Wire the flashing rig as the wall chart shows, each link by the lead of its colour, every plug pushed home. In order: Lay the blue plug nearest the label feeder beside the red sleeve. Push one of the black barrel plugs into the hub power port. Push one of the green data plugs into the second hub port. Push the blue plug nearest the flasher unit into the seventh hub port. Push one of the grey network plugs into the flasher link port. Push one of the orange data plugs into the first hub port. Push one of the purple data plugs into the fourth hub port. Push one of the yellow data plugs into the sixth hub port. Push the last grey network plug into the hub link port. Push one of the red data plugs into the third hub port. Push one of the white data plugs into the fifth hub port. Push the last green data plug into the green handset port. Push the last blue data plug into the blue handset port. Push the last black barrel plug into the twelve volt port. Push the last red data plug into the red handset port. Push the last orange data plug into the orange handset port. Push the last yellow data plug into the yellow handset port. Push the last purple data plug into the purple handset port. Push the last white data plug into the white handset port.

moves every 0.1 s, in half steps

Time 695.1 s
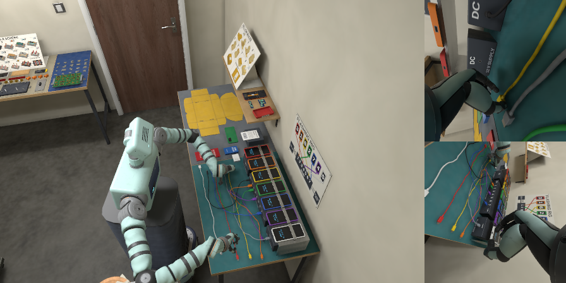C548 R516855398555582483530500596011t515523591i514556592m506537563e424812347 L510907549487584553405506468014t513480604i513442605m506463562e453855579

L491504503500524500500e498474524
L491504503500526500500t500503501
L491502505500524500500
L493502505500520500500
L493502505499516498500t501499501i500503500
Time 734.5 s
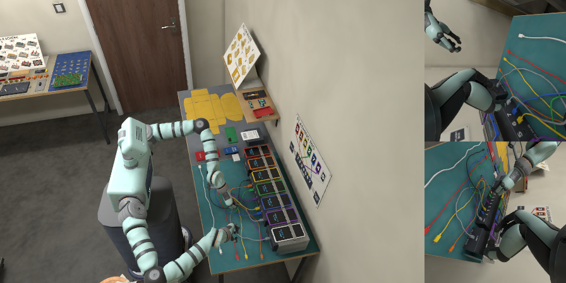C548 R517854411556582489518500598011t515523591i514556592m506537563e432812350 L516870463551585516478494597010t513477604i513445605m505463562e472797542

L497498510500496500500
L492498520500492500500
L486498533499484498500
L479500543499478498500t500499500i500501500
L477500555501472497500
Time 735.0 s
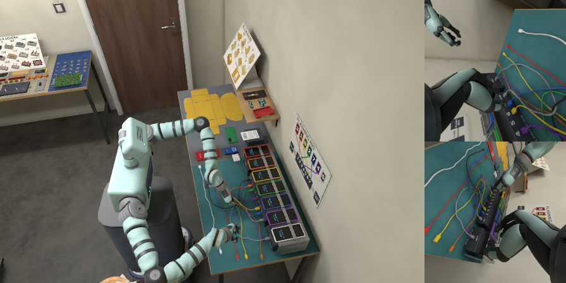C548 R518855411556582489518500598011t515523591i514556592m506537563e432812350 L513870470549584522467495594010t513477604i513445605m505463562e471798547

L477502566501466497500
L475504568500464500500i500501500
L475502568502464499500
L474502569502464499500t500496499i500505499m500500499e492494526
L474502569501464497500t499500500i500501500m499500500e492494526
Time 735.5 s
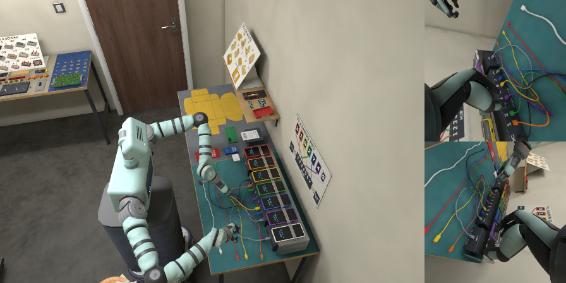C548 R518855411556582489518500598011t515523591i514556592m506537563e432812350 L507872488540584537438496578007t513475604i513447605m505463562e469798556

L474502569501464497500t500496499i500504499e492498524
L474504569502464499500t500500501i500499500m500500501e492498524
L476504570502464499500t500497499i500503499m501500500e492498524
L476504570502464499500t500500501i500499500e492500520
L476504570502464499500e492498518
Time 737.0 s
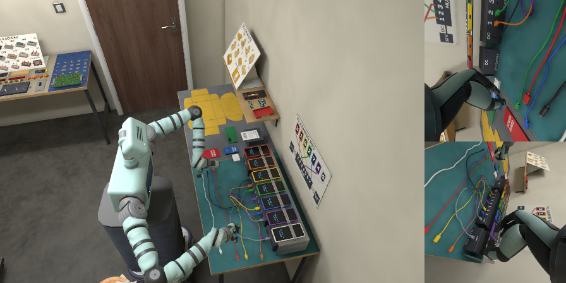C548 R518854411556582489518500598011t515523591i514556592m506537563e432812350 L487889545494582557400499490005t513473605i513448606m505463562e460806577

L490544527499480498500e505528490
L494544513500486500500e508528487
L497538503500492500500
L498528501500496500500
L498514501499498498500
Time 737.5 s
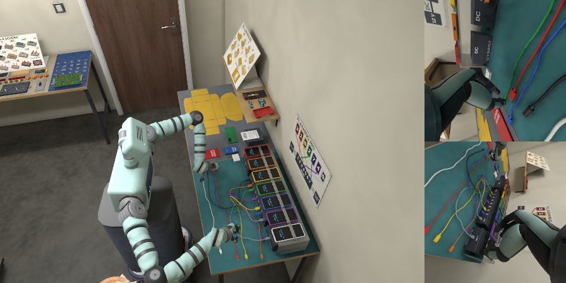C548 R518855411556582489518500598011t515523591i514556592m506537563e432812350 L486900548487582556402500478005t513473605i513448606m505463562e462813574

L498506501
L498500501500500500500
hold
hold
hold
Le481532524
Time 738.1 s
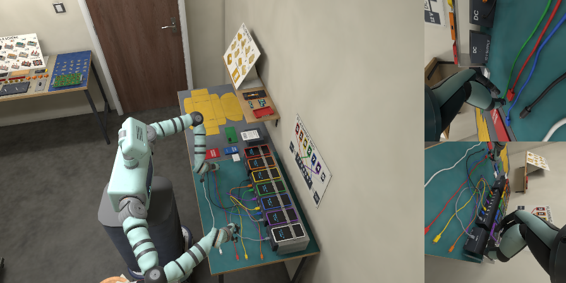C548 R518855411556582489518500598011t515523591i514556592m506537563e432812350 L486901548487582556403500478005t513473605i513448606m505463562e462814574

L498498501e460566544
Le450578543
Le447580536
Le444582528
Le443584518
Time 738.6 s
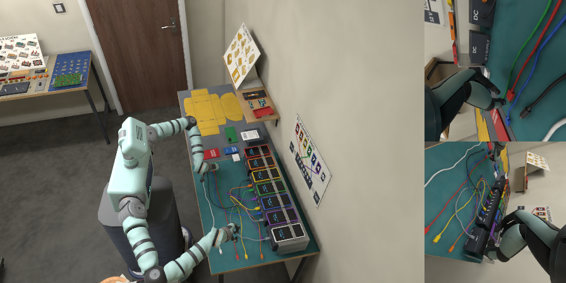C548 R517855411556582489518500598011t515523591i514556592m506537563e432812350 L486901548486582555403499477005t513473605i513448606m505463562e449834584

Le441584508
Le438584499
Le438584488
Le439580479
Le441574472
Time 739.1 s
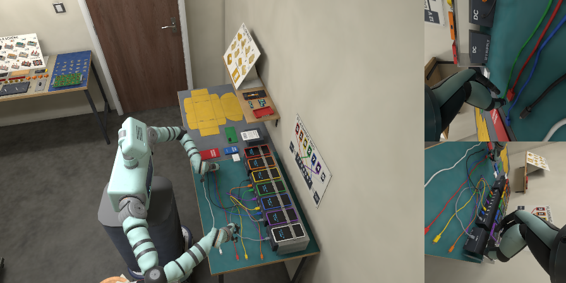C548 R518855411556582489518500598011t515523591i514556592m506537563e432812350 L486901548486582555403499477005t513473605i513448606m505463562e432857584

Le462546477
hold
hold
L498498501
hold
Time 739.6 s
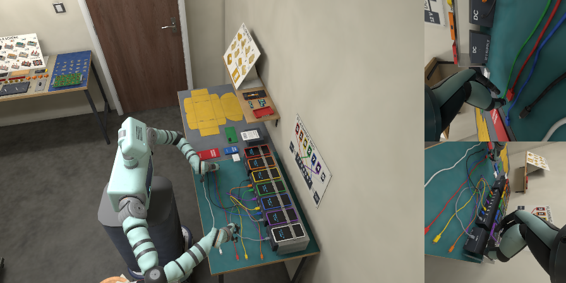C548 R518855411556582489518500598011t515523591i514556592m506537563e432812350 L486901548487582556403500478005t513473605i513448606m505463562e427863581

L500498494
L503502480
L508510474
L510522480
L509526488
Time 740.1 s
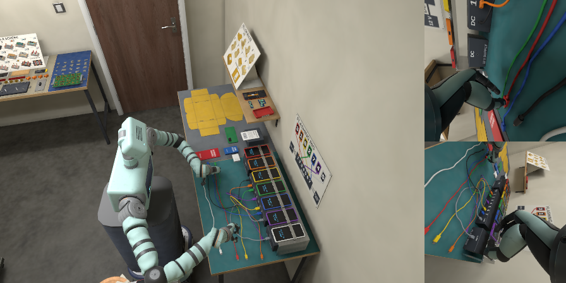C548 R518855411556582489518500598011t515523591i514556592m506537563e432812350 L488904544487582556403500477005t513473605i513448606m505463562e429865576

L504520494
L498512501t500502500i500499500
L495500504
L494490506t500503500i499497500
L493482511497500499500t500503500i499496500
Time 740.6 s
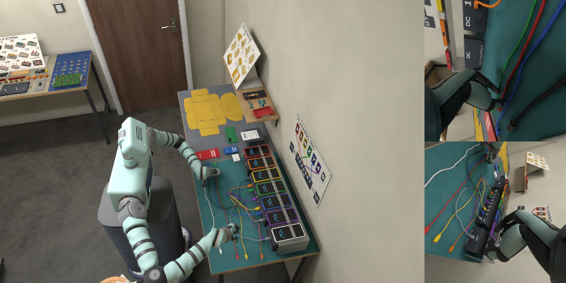C548 R518855411556582489518500598011t515523591i514556592m506537563e432812350 L488907544487582556403500478007t513475605i513447606m505463562e429865576

L494480513
L493484511498500501500t500503500i500496500e500492513
L494492508498498501500e501492510
L497502510
L499510509498500501500
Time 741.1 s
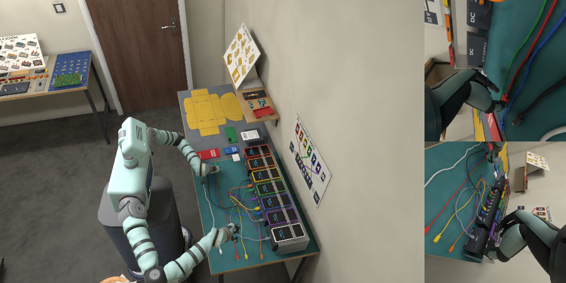C548 R518854411556582489518500598011t515523591i514556592m506537563e432812350 L487905546487583554403500477013t512479605i513442606m505463562e428863579

L499514509
L499512509
L498508507497500499500
L498506507
Lt501500499
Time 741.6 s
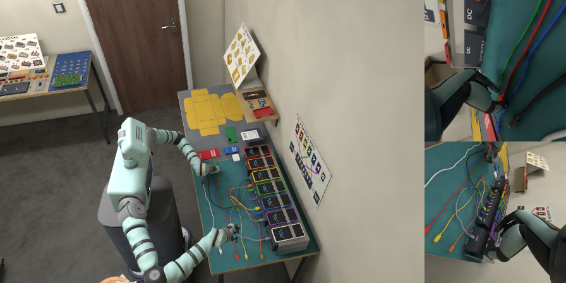C548 R517854411556582489518500598011t515523591i514556592m506537563e432812350 L487907547487584553403500477014t512479605i513443605m505463562e428862581

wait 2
L498506505
L498506505
Lt501498500
Lt501496500i500504500
L498506505501498497500
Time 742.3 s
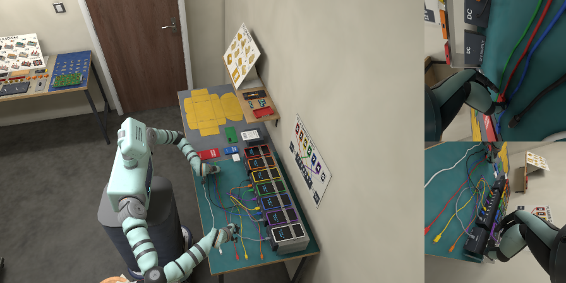C548 R517855411556582489518500598011t515523591i514556592m506537563e433812350 L487907547488584553403500477014t512480604i513443605m505463562e428862581

L496506506t501495500i500505500
L496506506499500498500t501499500i500505500
L496504508t501498500i500503500
Lt502492499i501508498m500500499
Lt501494500i500503499m500500501
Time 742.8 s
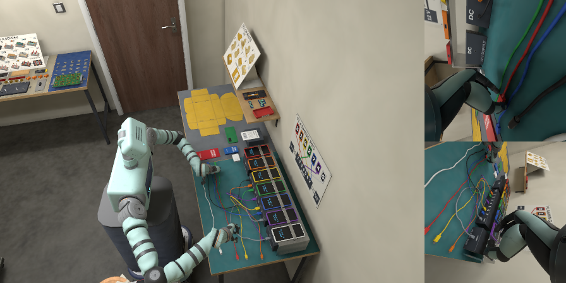C548 R518855411556582489518500598011t515523591i514556592m506537563e433812350 L488907547489584553403502477014t512481605i512445606m505463562e428862581

L496504506t501497499i501504499
Lt501491498i501509498m500500499
Lt502486497i503514496m500500497
Lt502483496i503517495
Lm500500497
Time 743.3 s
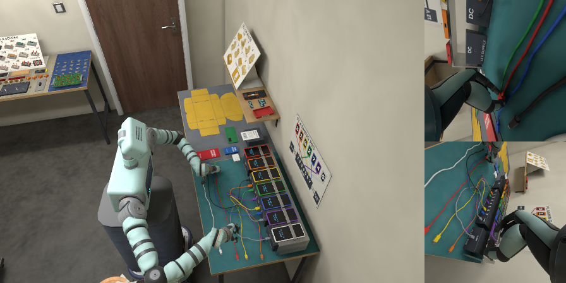C548 R518855411556582489518500598011t515523591i514556592m506537563e433812350 L488907548489584553403502477005t512474604i514449605m505463560e428862581

L494502502t502488496m500500497
Li502515494
Lm500500497
hold
Lm500500498
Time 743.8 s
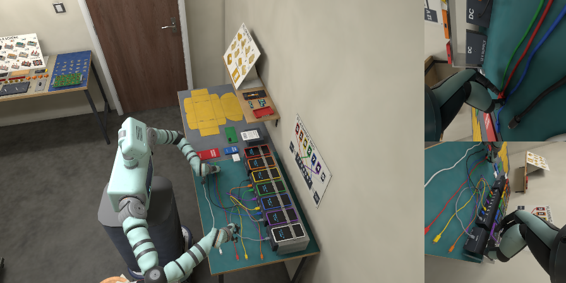C548 R518855411556582489518500598011t515523591i514556592m506537563e432812350 L488907548489584553403502477003t512473603i513450605m505463556e428862581

Lm500500498
L495500504t502491498i502513496m500500498
L495494504t502492498i502512496
L501490504t502493499i502511497m500499498
L517492505t501493498i502509497
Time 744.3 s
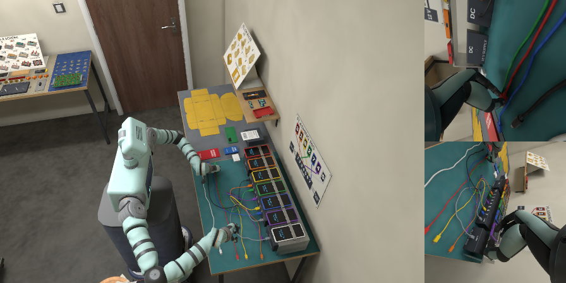C548 R517854411556582489518500598011t515523591i514556592m506537563e432812350 L488906548489584553403502477001t513472604i514455604m505463553e428862581

L530496506t501496499i501504499
L539496507t501499500i499500500m500500501
L539498507i499500500m500501502e530482496
L534500507t500498500i500501500m500501503
L524504508m500500503
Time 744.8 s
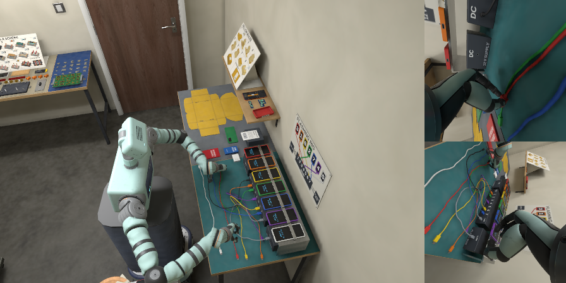C548 R518855411556582489518500598011t515523591i514556592m506537563e432812350 L498906550489584553403501477002t512474604i514455604m505463555e434858580

L510508505
L501510504t502496499m500500502
L499508503t503495499i500501500
hold
Lt505494499i500502499m500500499
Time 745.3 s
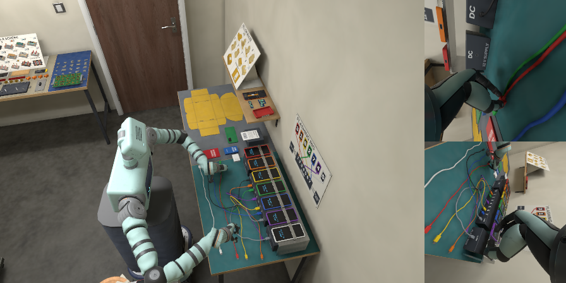C548 R517854411556582489518500598011t515523591i514556592m506537563e433813350 L499907550489584553403502477002t508474604i514456604m505463557e435858579

Li500503499m500500498
hold
Lm500500498
hold
L498504505500504500500i500500499m500500501
L496502506501506502500t505498500i499495501m500502503
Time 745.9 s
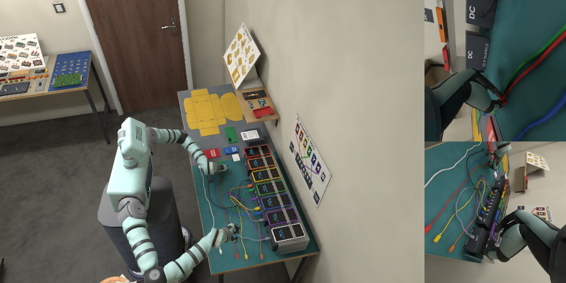C548 R517855411556582489518500598011t515523591i514556592m506537563e433813350 L499907550489584553402501478002t508474604i514456604m505463555e435858580

L494500506499508503500t505502500i499489501m500501506
L492500507499510503500t504501500i499491501m500500505
L489500504t504504501i499492501
L484500503500504500500t504505501m500500502
L480500503t504506501i500497500m500500502
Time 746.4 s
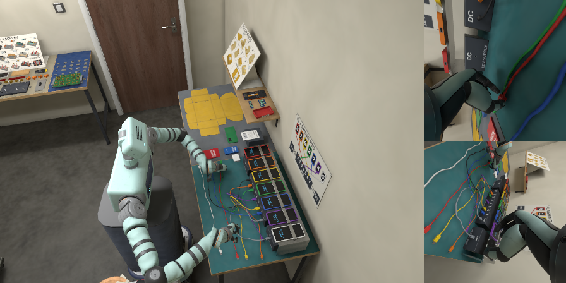C548 R518855411556582489518500598011t515523591i514556592m506537563e432812350 L497907551491584554401499484009t512476604i513445606m505464561e434856583

L481500500t504505501
L482500498t500501500
L482502498t499499500
L482502498t498498500
L484502497i500502500
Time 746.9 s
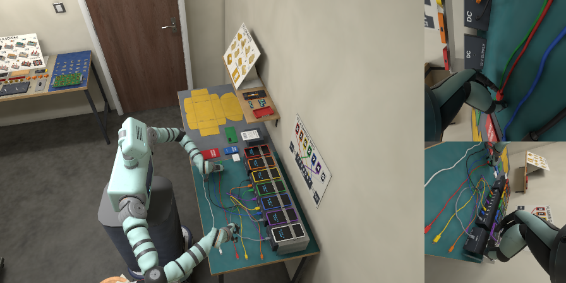C548 R518854411556582489518500598011t515523591i514556592m506537563e432812350 L493907550491584554401500485014t514479605i512440606m505464563e431858583

L489504498t499499500
L493504498i501507499
Li501509499
Li502511499
Li502512498
Li502513498
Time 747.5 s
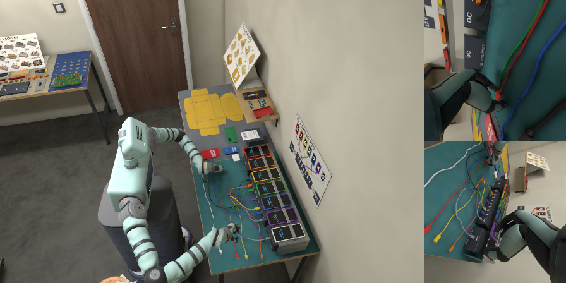C548 R518855411556582489518500598011t515523591i514556592m506537563e432812350 L493907550492584554401500484014t512478605i511438606m505464563e431858583

Li502514497
L496502499i503515497
L494500500
Li502514497
L496498501i502510497
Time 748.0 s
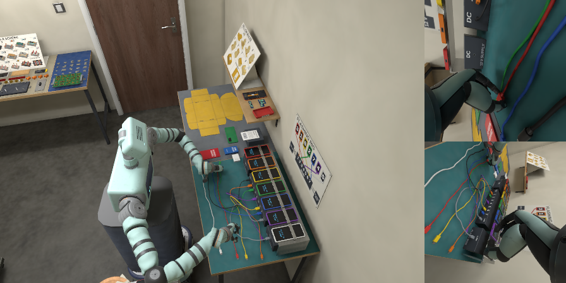C548 R518855411556582489518500598011t515523591i514556592m506537563e432812350 L492908550491584554401500484008t512478605i513450604m505464563e431858583

L494498502e503492503
L492496501i500502499
L492496501i500499500
L492498501i500498501
L494498500i500497501
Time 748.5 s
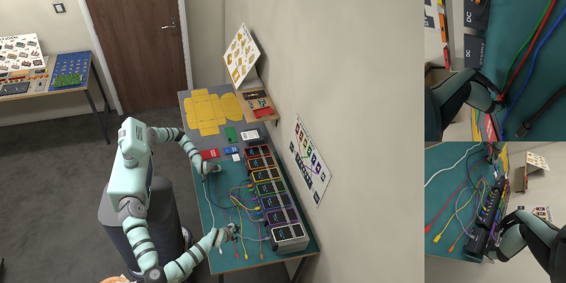C548 R518854411556582489518500598011t515523591i514556592m506537563e432812350 L491907550491584554401499484009t512478605i514450604m505464563e430857584

Li499496501
Li499496501
Li499495501
Li499495501
L498496501
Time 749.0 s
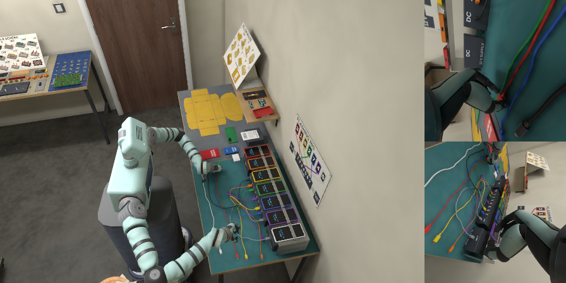C548 R518854411556582489518500598011t515523591i514556592m506537563e432812350 L491907550491584554401499484011t513478605i513444605m505464563e430858584

L498492501
L494492500
L491494499
L491496499
L491498499
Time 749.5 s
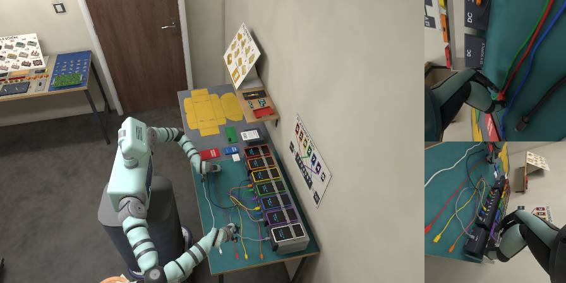C548 R518854411556582489518500598011t515523591i514556592m506537563e432812350 L489907549491584554401499484011t513478605i513443605m505464563e429858584

L494500500
L496502501
L496502501
Lt500502500i500499500
L498500501i500498500
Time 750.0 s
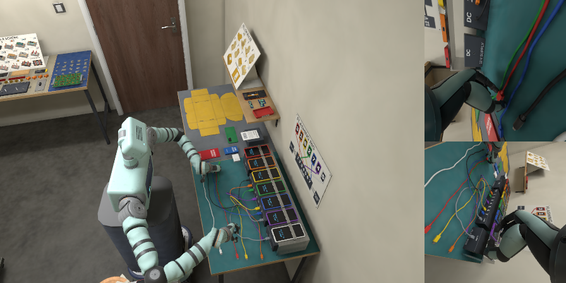C548 R518854411556582489518500598011t515523591i514556592m506537563e432812350 L489907549491584554401500484012t512478605i513443605m505464563e429858584

Lt500502500i500498500
hold
Lt500502500i500496501
Lt500503500i500495501
Li500494501
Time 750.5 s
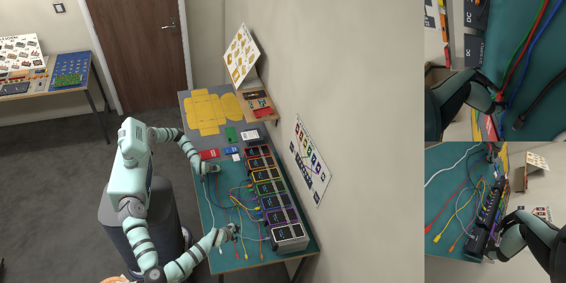C548 R517854411556582489518500598011t515523591i514556592m506537563e432812350 L489907549491584554401500484016t512481605i513442605m505464563e429858584

Li500494500
Li500493500
hold
Lt500502500i500496500
Lt500503500i500499500
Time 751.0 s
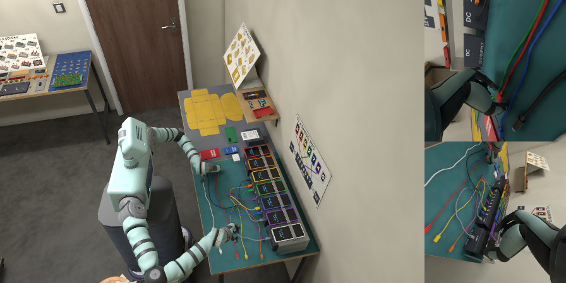C548 R518855411556582489518500598011t515523591i514556592m506537563e432812350 L489908549491584554401499484021t512483605i513435605m505464563e429858584

Lt500503500
Lt500504500i500499500
hold
hold
Lt501502500i500499500
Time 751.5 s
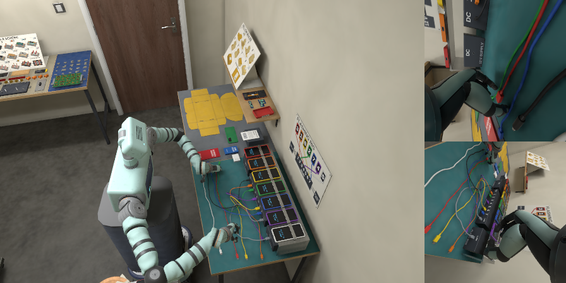C548 R518855411556582489518500598011t515523591i514556592m506537563e432812350 L489908549491584554401499484025t512487605i513434605m505464563e429858584

Lt501502500i500498500
hold
Li500499500
Lt500501500
hold
hold
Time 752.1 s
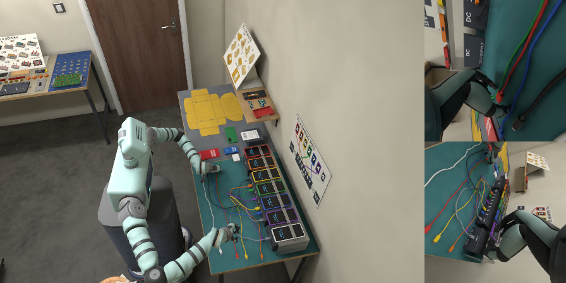C548 R518854411556582489518500598011t515523591i514556592m506537563e432812350 L489908549491584554401499484028t513489605i513432605m505464563e429858584

L500494500
L500490500i500501500
L498488501
L498490501
L498494501
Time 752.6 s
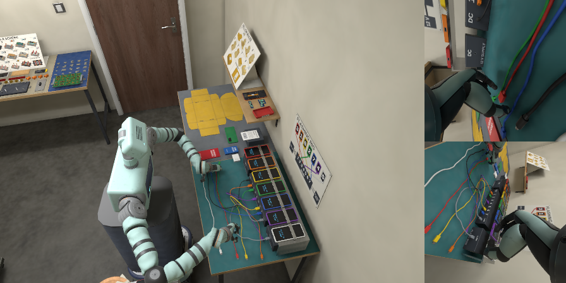C548 R518854411556582489518500598011t515523591i514556592m506537563e432812350 L489906549491584554401499484028t513489605i513433605m505464563e429858584

L498496501
hold
Lt500499500i500501500
Lt500494500i500505500m500500498
Lt500499500i500501500m500500499
Lt500495499i500505499
L497496499t500499500i500502500m500500501
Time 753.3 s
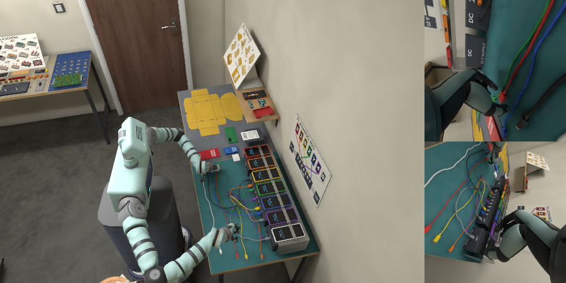C548 R518854411556582489518500598011t515523591i514556592m506537563e432812350 L489906549491584554401499484023t513486604i513436605m505464562e429858584

Lt500498500i500502500
Lt500494499i501506499m500500498
Lt500499500i500501500m500500501
Lt500496500i500504500m500500499
Lt500502501i500498501m500500501
Lt500497500i500503500
Lt500499500i499500500
Lt500496499i500503499
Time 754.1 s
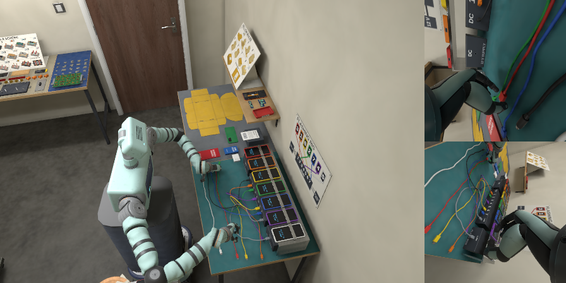C548 R518855411556582489518500598011t515523591i514556592m506537563e432812350 L489906549491584554401499484015t513480604i513442605m505464562e429858584

L499496498t500499500i500501500
Lt500498500i501502500
Lt500495499i501505499m500500498
Lt500494499i500506499m500500497
Lt499500500i499499500m500500501
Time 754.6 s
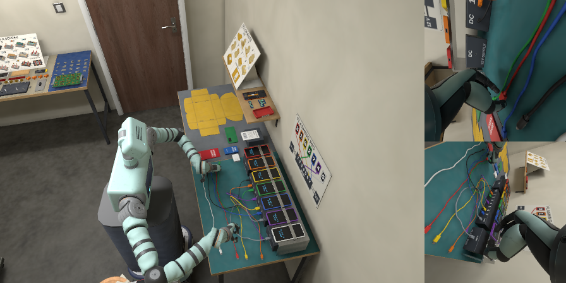C548 R518855411556582489518500598011t515523591i514556592m506537563e432812350 L489905549491584554401499484008t513476604i514446604m505464560e429858584

Li499497501m500500502
hold
hold
L498498484t500499500i500501500
L499500467t501495499i501505499m500500499
